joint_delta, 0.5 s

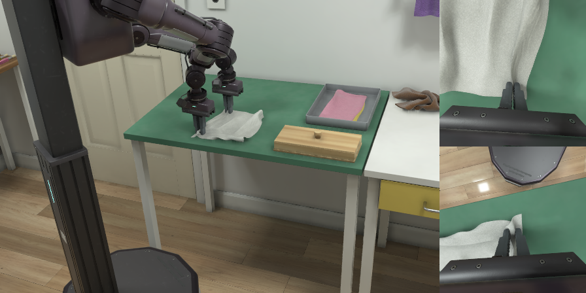R joints 58 1 -104 63 -62 -22 126, 395 40 15, 0 0 -100, -42 91 1, 11. L joints 40 1 -26 33 -42 -63 85, 572 113 15, 0 0 -100, -44 90 0, 3. Torso joints 850. Base. Camera -429 -1384 862, 47 74 -49, 82 -57 -7

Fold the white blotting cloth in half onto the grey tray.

R541539517571447497522495 L495500534564439455558497 T502 B500500500
